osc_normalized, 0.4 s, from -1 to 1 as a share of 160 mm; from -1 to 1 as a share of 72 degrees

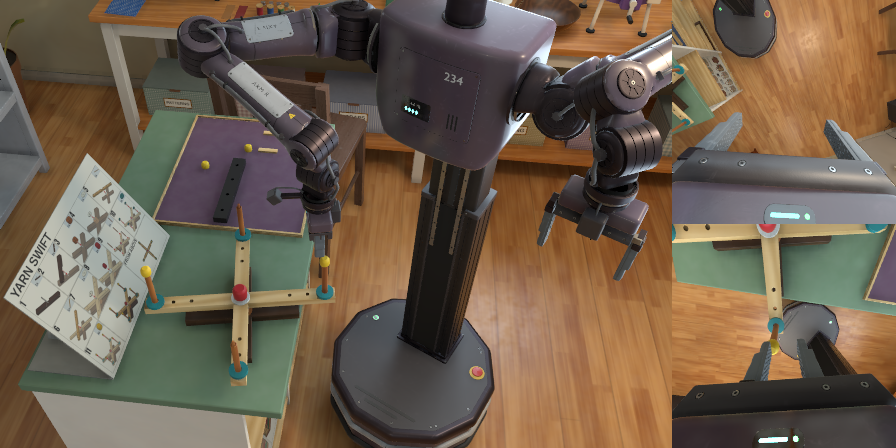R 325 -133 1031, 0 0 -100, -75 -66 0, 34. L 331 363 1327, 0 -1 -100, 0 100 -1, 110. Base. Camera 1098 418 2084, -58 -38 -72, -56 83 1

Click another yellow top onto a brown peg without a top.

[-0.205, -0.549, -0.075, -0.001, 0.000, 0.190, 0.35, -0.003, -0.014, 0.005, 0.000, 0.000, 0.000, -1.00, 0.000, 0.000, 0.000]
